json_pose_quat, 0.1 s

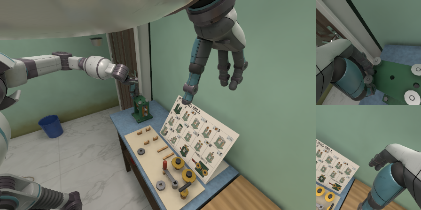R 580 -382 565, 0 0 -100, 100 0 0, 119, tips 21 -14 152, 30 130 154, 6 130 155. L 674 319 185, 0 0 -100, -70 -71 0, 20, tips 22 -36 153, 34 -77 155, 9 -77 154. Camera 310 -566 721, 46 70 -56, 83 -55 -1
{"right": {"position": [0.580, -0.382, 0.565], "rotation": [0.001, 0.707, 0.707, 0.001], "gripper": 0.119, "thumb": [0.021, -0.014, 0.152], "index": [0.030, 0.130, 0.154], "middle": [0.006, 0.130, 0.155]}, "left": {"position": [0.674, 0.319, 0.185], "rotation": [0.002, 0.925, -0.381, -0.001], "gripper": 0.020, "thumb": [0.022, -0.036, 0.153], "index": [0.034, -0.077, 0.155], "middle": [0.009, -0.077, 0.154]}}

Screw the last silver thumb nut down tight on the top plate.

{"right": {"position": [0.578, -0.381, 0.566], "rotation": [0.002, 0.707, 0.707, 0.000]}, "left": {"position": [0.672, 0.321, 0.185], "rotation": [0.001, 0.848, -0.530, 0.003], "gripper": 0.017, "thumb": [0.022, -0.043, 0.152], "index": [0.033, -0.074, 0.154], "middle": [0.009, -0.076, 0.153]}}
